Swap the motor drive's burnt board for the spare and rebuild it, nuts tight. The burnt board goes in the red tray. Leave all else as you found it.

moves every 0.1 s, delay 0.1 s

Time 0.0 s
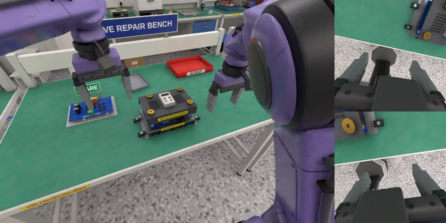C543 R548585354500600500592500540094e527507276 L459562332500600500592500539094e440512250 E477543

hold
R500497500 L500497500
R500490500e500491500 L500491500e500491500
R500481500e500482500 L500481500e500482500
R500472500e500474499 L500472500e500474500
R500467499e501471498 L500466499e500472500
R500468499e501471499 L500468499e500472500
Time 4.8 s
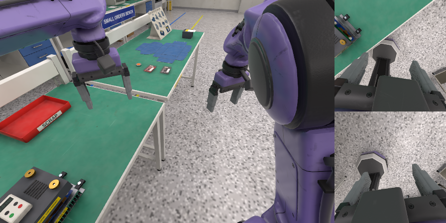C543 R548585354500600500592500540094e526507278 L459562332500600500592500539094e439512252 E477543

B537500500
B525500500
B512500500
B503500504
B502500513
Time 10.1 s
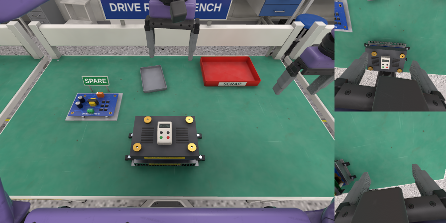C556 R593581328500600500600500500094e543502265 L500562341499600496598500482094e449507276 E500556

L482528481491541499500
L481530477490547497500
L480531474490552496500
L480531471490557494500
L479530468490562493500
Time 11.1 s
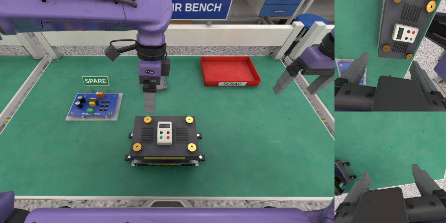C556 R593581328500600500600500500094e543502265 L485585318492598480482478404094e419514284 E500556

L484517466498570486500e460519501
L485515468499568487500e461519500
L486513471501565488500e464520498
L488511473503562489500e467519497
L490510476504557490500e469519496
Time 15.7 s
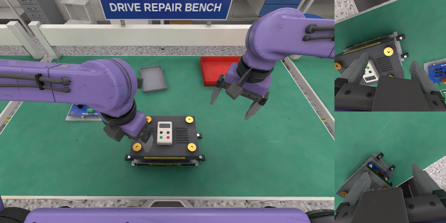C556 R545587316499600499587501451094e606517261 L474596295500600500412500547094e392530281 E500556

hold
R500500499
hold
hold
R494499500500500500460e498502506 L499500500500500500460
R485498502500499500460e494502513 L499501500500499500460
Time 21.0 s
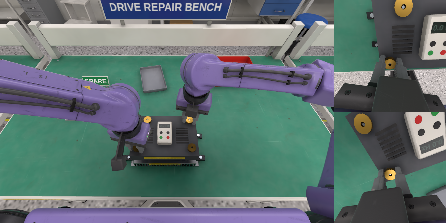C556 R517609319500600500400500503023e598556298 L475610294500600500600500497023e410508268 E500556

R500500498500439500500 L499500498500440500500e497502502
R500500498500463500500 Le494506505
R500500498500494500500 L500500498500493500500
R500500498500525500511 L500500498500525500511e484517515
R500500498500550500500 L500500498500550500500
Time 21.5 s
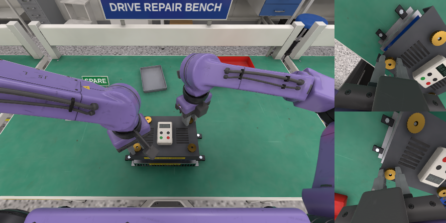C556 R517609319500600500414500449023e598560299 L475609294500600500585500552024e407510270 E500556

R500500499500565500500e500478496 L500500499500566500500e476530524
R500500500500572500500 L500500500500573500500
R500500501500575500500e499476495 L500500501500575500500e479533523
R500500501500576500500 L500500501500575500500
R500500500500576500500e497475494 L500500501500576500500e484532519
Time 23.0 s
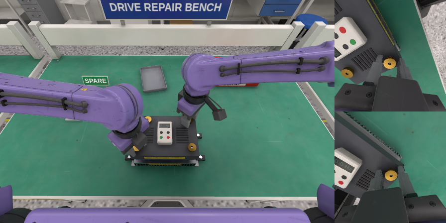C556 R517610319500600500580500560034e591528290 L475609294500600500420500440034e391545290 E500556

R501499500500576500500 L500500500500576500500
R500499500500570500500e481474486 L500500500500570500500
R500499500500560500500 L500500500500560500500
hold
R500500500500506500500 L500500500500506499500e499506500
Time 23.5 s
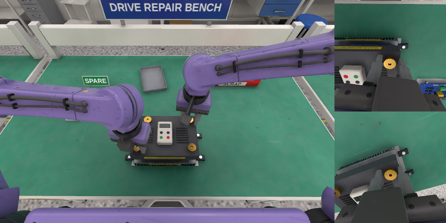C556 R517610319500600500597500474034e585519285 L475609294500600500403500526034e391553293 E500556

R500500500500475500480 L500500500500474499480
R500500500500450500500e517522513 L500500500500449500500
R500500500500435501500 L500500500500435500500
R500500500500427501500e521532516 L500500500500428500500e502475493
R500500500500424500500 L499500500500425501500
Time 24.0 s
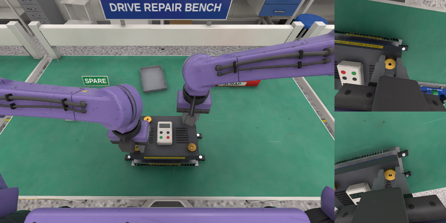C556 R517610319500600500599500514023e589525288 L475609294501600500401501486024e391548291 E500556

R499500500500424500500e516532514 L499500500500424501500e504475492
R499500500500424500500 L499500500500424501500
R499500500499424500500e513532512 L499500500500424501500e506474491
R499500500499424500500 L499500500500424500500
R499500500499424500500e510530510 L499500500500424500500e507472489
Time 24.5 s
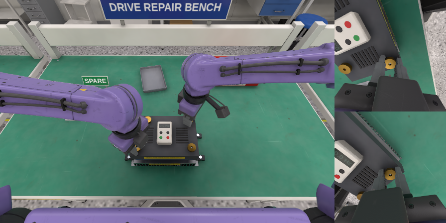C556 R517609319501600500536500593023e595537293 L475609294500600500464500407023e392537287 E500556

R498500500499424501500 L499500500500423500500
R498500499499424501500e507529509 L499500500499424500500e510472487
R498500499499424501500 L499500499499424500500
R498500499499424501500e505529507 L499500499499424500500e512471485
R498500499499424501500 L499500499500424500500
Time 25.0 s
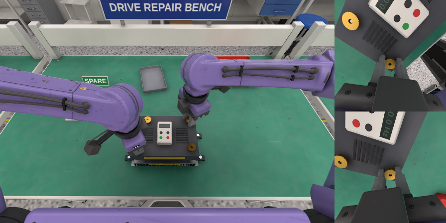C556 R517609319501600500436500577023e598548297 L475609294500600500564500423023e397525281 E500556

R499500498499424500500e503529506 L499500499500424500500e517470482
R499500498499424500500 L499500499499424500500
R499500498499424500500 L499500499499424500500e521470478
R499500498499429500500 L499500499500429500500
R500500498499440500500e500523503 L499500499500440500500e521477480
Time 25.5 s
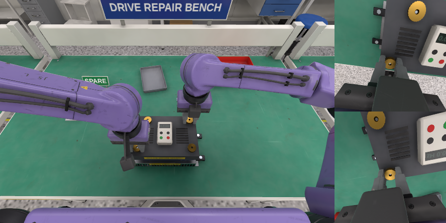C556 R517609319500600500402500482023e598558299 L475609294500600500598500518023e404513273 E500556

R500500498499456500500 L500500499500456500500
R500500498499474500500 L500500499500475500500
hold
hold
L500500499500499500500
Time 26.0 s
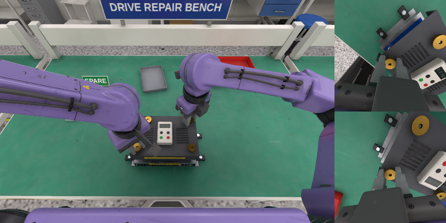C556 R517609319500600500421500438023e598562299 L475609294501600500579500562023e409509269 E500556

hold
R500500498500503500500 L500500499500502500500
R500500498500514500500 L500500499500513500500
R500500498500528500511 L500500499500527500511e489512512
R500500498500546500500 L500500499500546500500
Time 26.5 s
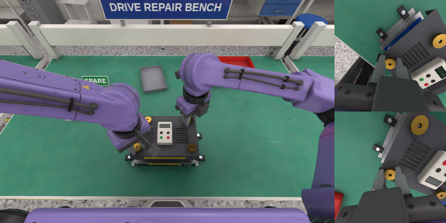C556 R517609319500600500415500447025e598561299 L475609294500600500585500553034e407510270 E500556

R500500498500561500500e501480496 L500500499500561500500e478527522
R500500500500571500500 L500500500500570500500
R500500500500575500500e499476495 L500500501500574500500e479533523
R500500501500576500500 L500500501500575500500
R500499500500576500500e498475494 L500500500501575500500e483533520
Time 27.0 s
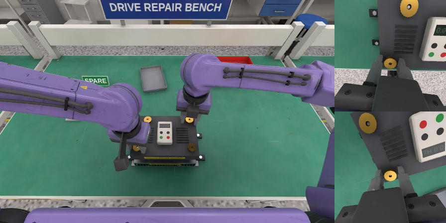C556 R517609319500600500407500537034e598552298 L475609294500600499593499463034e399521279 E500556

R500499500500576500500 L500500500501576500500
R500499500500576500500e496475493 L500500500500576500500e487531517
R500500500500576500500 L500500500500576500500
R500500500500576500500e494474492 L500500500500576500500e490530514
R500500500500576500500 L500500500500575500500
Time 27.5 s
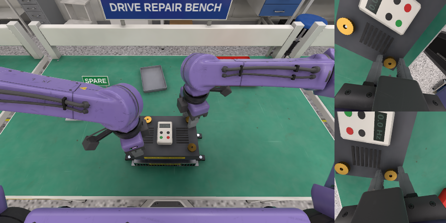C556 R517609319500600500487500599034e596541295 L475609294500600500513500401034e394533286 E500556

R500500500500576500500e491473491 L500500500500576500500e493529512
R500499500500576500500 L500500500501576500500
R500499500500576500500e489472489 L500500500500576500500e494528510
R500499500500576500500 L500500500500576500500
R501500500500576500500e485472487 L500500500500575500500e496528509
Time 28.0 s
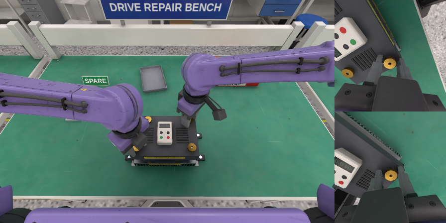C556 R517609319500600500580500560034e592529291 L475609294500600500420500441034e392544290 E500556

R501500500500576500500 L500500500500576500500
R500500500500574500500e481472486 L500500500500574500500
R500499500500565500500 L500500500500565500500
R500499500500551500500 L500500500500551499500
R500500500500521500500e495493496 L500500500500521499500e498510501
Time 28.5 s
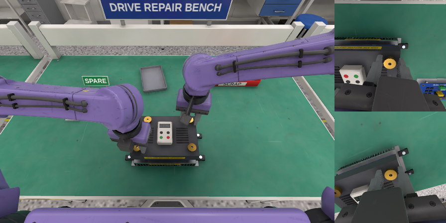C556 R517609319500600500595500468034e585518285 L475609294500600500405500532034e391554293 E500556

R500500500500490500479 L500500500500491500479
R500500500500460500500 L500500500500461500500
R500500501500441501500e518525513 L500500500500441500500e501480495
R500500500500430500500 L500500500500430500500
R500500501500426500500e520532515 L499500501500425500500e502475493
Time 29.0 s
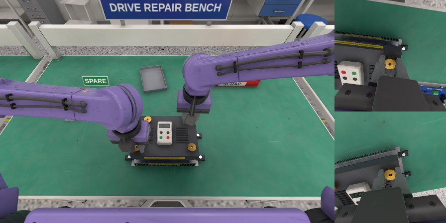C556 R517609319500600500600500504023e587521287 L475609294500600500400500497023e390551292 E500556

R499500501500424500500 L499500500500424500500
R499500500500424500500e516533514 L499500500500424500500e504474491
R499500500499424500500 L499500500500424500500
R499500500499424500500e512531511 L499500500500424500500e506474490
R498500500499424501500 L499500500500424500500
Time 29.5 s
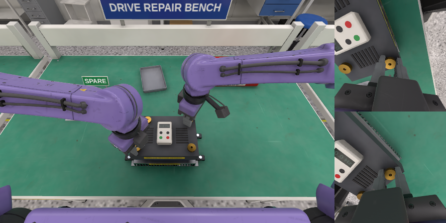C556 R517609319501600500536500593023e594536293 L475609294501600500464500407023e392539288 E500556

R498500500499424501500e509530509 L498500500500424500500e508473489
R498500499499424501500 L498500500499424500500
R498500499499424501500e507530508 L498500499499424500500e511472486
R498500499499424501500 L498500499499424500500e512471485
R498500499499424501500 L499500499499424500500e514471484
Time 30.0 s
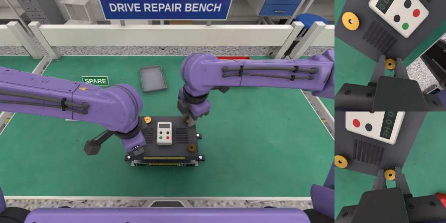C556 R517609319500600500436500577023e597547296 L475609294501600500564500423023e395527282 E500556

R498500498499424500500 L499500499499424500500
R499500498500424500500e502527505 L499500499499424500500e518469481
R499500498500424500500 L499500499499424500500
R499500498499426500500e501528505 L499500498499425500500e522471478
R499500498499434500500 L499500498500434501500
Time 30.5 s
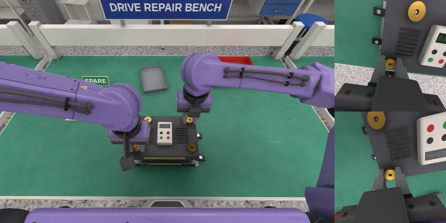C556 R517609319500600500402500482023e599558298 L475609294501600500598499518023e403514274 E500556

R500500498499449500500 L499500499500449501500
R500500498499478500500 L500500499500479501500e508492494
R500500498500509500511 L500500499500509501511
R500500498500539500500e501488498 L500500499500539500500e485518515
R500500499500559500500 L500500499500559500500
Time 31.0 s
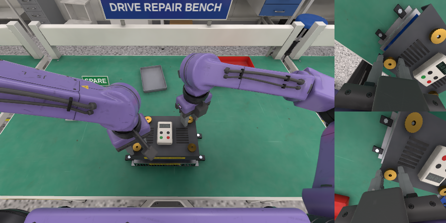C556 R517609319500600500409500459034e598560299 L475609294500600500591500542034e406512272 E500556

R500500500500570500500e500477496 L500500500500570500500e477531523
R500500500500574500500 L499500500500574500500
R500500500500575500500e498475495 L500500500500575500500e481533522
R500499500500576500500 L500500500500576500500
R500499500500576500500e497475494 L500500500501576500500e486532519
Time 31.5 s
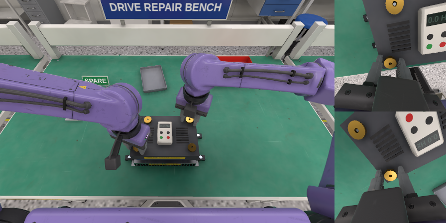C556 R517609319500600500411500546034e598552297 L475609294500600499589499454034e399521279 E500556

R500499500500576500500 L500500500501576500500
R500500500500576500500e495474493 L500500500501576500500e489530515
R500500500500576500500 L500500500500576500500
R500500500500576500500e493474491 L500500500500576500500e492529513
R500500500500576500500 L500500501500576500500
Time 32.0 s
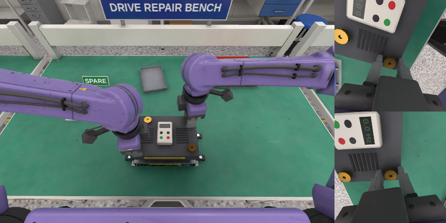C556 R517609319500600500508500600034e596539294 L475609294500600500492500400034e393536287 E500556

R500500500500576500500e490473490 L500500500500576500500e494529511
R500499500500576500500 L500500500500575500500
R500499500500576500500e487472488 L500500500500575500500e496528509
R500499500500576500500 L500500500501576500500
R501500500500576500500e484472486 L500500500501576500500
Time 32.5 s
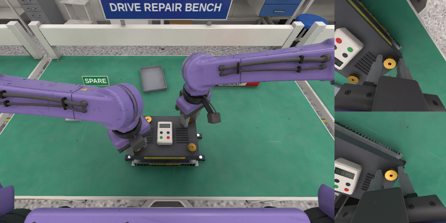C556 R517609319500600500591500541034e591527289 L475609294500600500409500459034e391547291 E500556

R500500500500574500500 L500500500500574500500
R500500500500565500500e483475487 L500500500500565500500e499524506
R500499500500553500500 L500500500500553500500
R501499500500534500500 L500500500500534500500
R501500500500518500500 L500501500500518500500
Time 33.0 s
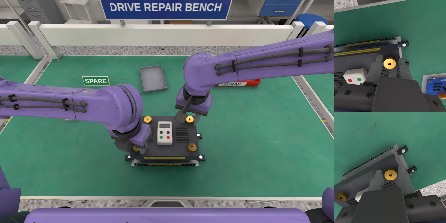C556 R517609319500600500591500459034e584517284 L475609294500600500409500541034e391555293 E500556

hold
R500500500 L500500500
hold
hold
R500500500500487500500 L500500500500487500500
R500500500500472500480e511513508 L500500500500472500480
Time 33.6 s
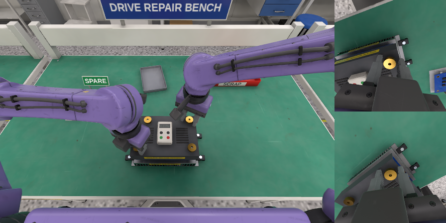C556 R517609319500600500589500454034e584517284 L475609294500600500411500546034e391556293 E500556

R500500500500453500500 L500500500500453500500e500485496
R500500500500439500500 L501500500500439500500
R500500500500430500500e520529515 L500500501500430500500e501477493
R500500500500426500500 L499500501500426500500
R499500500500424501500e517532514 L499500501500424500500e502475491
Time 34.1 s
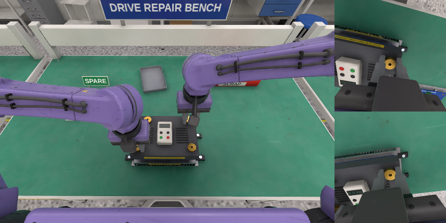C556 R517609319500600500597500524023e590526289 L475609294500600500403500476023e391548291 E500556

R499500500500424501500 L499500501500423500500
R499500500499424501500e514531512 L499500500500423500500e504474490
R499500500499424500500 L499500500500423500500
R499500500499424500500e510531511 L498499500500424501500e507473489
R499500500499424500500 L498499500500424501500
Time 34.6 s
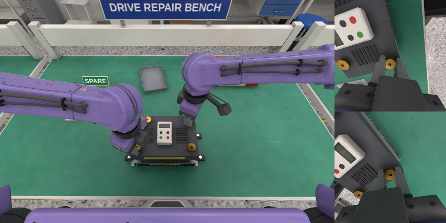C556 R517609319501600500526500597023e595538294 L475609294501600500474500403023e393537287 E500556

R498500499499424501500e508530509 L498499500500424500500e509472487
R498500499499424501500 L498500499500424500500
R498500499499424501500e506529507 L498500499499424500500e512471485
R499500499499424501500 L498499499499423500500e514470483
R499500499499424501500 L499499499499424500500e515470482
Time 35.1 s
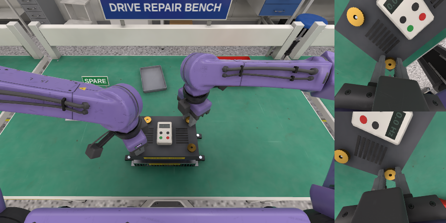C556 R517609319500600500428500570023e598549297 L475609294500600500571500430023e397525281 E500556

R499500498500424500500 L499499499499424500500e518469481
R499500498500424500500 L499499498499424500500e520469479
R499500498500426500500 L499499498500425500500
R499500498500435500500e500524504 L499499498500434500500e521473478
R500500498500449500500 L499499498500449500500
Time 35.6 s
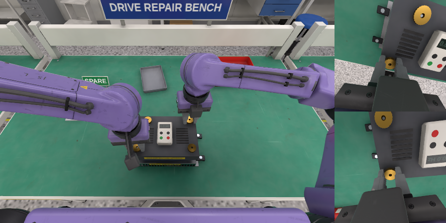C556 R517609319500600500404500472023e598560299 L475609294500600500596500528023e405512272 E500556

R500500498500478500500 L500499498500479500500
R500500498500509500511 L500499498500509500511e496505504
R500500498500539500500 L500499498500539500500
R500500499500559500500e501480496 L500500499500559500500e480526520
R500500500500570500500 L500500500500570500500e479531523
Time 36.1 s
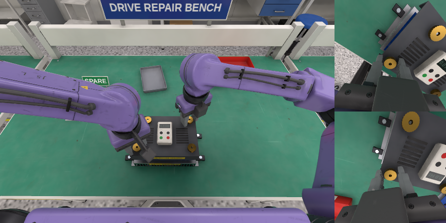C556 R517609319500600500406500466034e598558299 L475609294500600500594500534034e403514274 E500556

R500500501500574500500 L500501501500574500500
R500500501500575500500e498474495 L500500501500575500500e482533521
R500499500500576500500 L500500500500576500500
R500499499500576500500e497475494 L500500500501576500500e486532518
R500499500500576500500 L499500500501576500500
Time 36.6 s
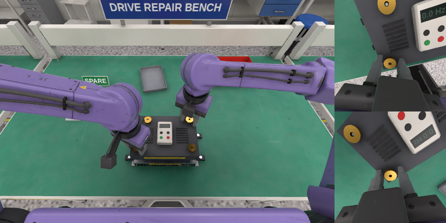C556 R517609319500600500423500564034e598547297 L475609294500600499577499436034e396527282 E500556

R500500500500576500500e495475493 L499500500501576500500e489530515
R500500500500576500500 L500500500500576500500
R500500500500576500500e493474491 L500500500500576500500e493529513
R500500500500576500500 L500500500500576500500
R500500500500576500500e490473490 L500500500500575500500e495528511
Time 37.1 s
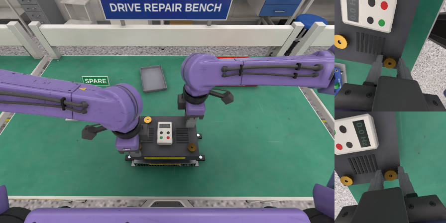C556 R517609319500600500518500598034e595537293 L475609294500600500481500402034e392538288 E500556

R500499500500576500500 L500500500500575500500
R500499500500576500500e487472488 L500500500500576500500e496528510
R500499500500576500500 L500500500501576500500
R501500500500576500500e483471486 L500500500501576500500e497528508
R500500500500574500500 L500500500500574500500
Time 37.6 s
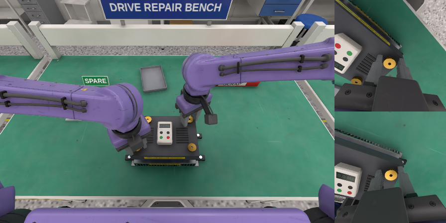C556 R517609319500600500591500541034e591527289 L475609294500600500409500459034e391547291 E500556

R500500500500565500500e483476487 L500500500500565500500
R500499500500551500500 L500501500500551500500
R501499500500521500500 L500501500500521500500
R501499500500491500480 L500500500500491500480e499498499
R500500500500461500500e513517510 L500500500500461500500
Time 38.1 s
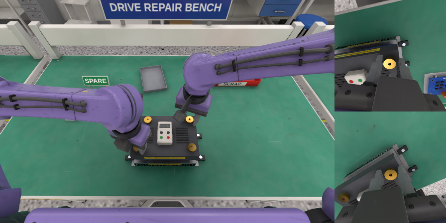C556 R517609319500600500593500463031e585518285 L475609294500600500407500537034e391554293 E500556

R500500500500441500500 L501499500500441500500
R500500500500430500500e520530515 L500499501500430500500e501476493
R500500500500425500500 L499499501500425500500
R499500500499424500500e517532515 L499499501500423500500e502474491
R499500500499424500500 L499499501500423500500
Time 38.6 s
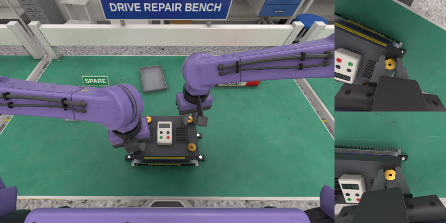C556 R517609319500600500590500544023e592529290 L475609294500600500410500457024e391546290 E500556

R499500500499424500500e513531512 L499499501500423500500e504473491
R499500500500424501500 L499499500500423500500
R499500500499424501500e510530510 L498499500500423501500e506473489
R499499500500424501500 L498499500500423501500
R499499499499424500500e507529509 L498499500500423501500e508472487
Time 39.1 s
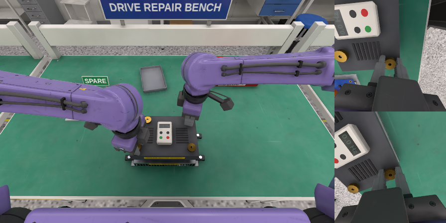C556 R517609319500600500505500600023e596540294 L475609294501600500494500400024e393535286 E500556

R499499499500424500500 L498498499500423500500
R499499499500424500500e505529508 L498498499500423500500e511469484
R499499499500424500500 L498498499500423500500
R499498499499424500500e503528507 L498498499499423500500e515468481
R499498498499424500500 L499497498499423500500e517469479
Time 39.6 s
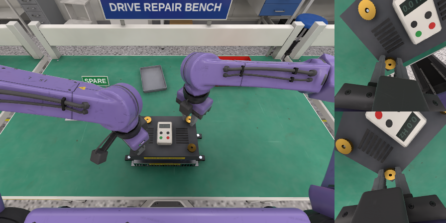C556 R517609319500600500421500562023e598549297 L475609294501600500578500438024e396525281 E500556

R499498498499424500500 L499497498499423500500
R499497498499426500500 L499497499500425500500e521469476
R500498499500434501500 L499498499500434500500
R500498499500447501500 L500498499500447500500
R500499499500466501500 L500498499500466500500
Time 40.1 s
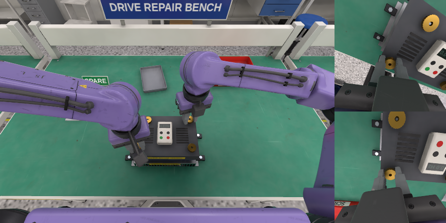C556 R517608319500600500410500456023e598561299 L475608294500600500590500544024e406511271 E500556

R500500499500482500500 L500498499500482500500
R500500499e499505501 L500499499
hold
hold
hold
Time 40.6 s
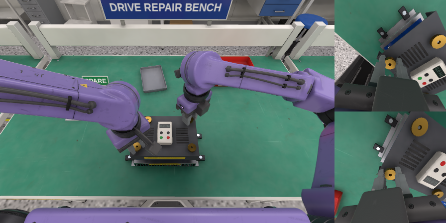C556 R517608319500600500422500437023e598563299 L475608294500600500578500563023e408509269 E500556

hold
hold
R500493499 L500493499e495502500
R500486499 L500486499500501500500e489506499
R502477498500503500500 L498477500500503500500e481510499
R504473496500508500500 L495473501500508500500e474516501
